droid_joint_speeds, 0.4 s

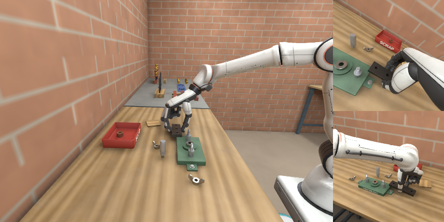R joints 26 13 96 21 56 -65, 651 -148 877, -2 15 -99, 99 14 0, 38, tips 21 38 176, 33 97 178, 9 97 177, -14 58 85, -30 57 77. Torso joints 305. Base. Camera 592 552 1223, 15 -93 -35, -99 -16 2

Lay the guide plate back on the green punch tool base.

[-0.02, -0.10, -0.13, -0.17, 0.19, 0.12, 0.83, 0.000, 0.002, 0.000, 0.000, 0.000, 0.000, 0.000, 0.000, 0.000, 0.000, 0.001, -0.006, -0.003, 0.003, -0.009, 0.000, 0.000, 0.000, 0.000]
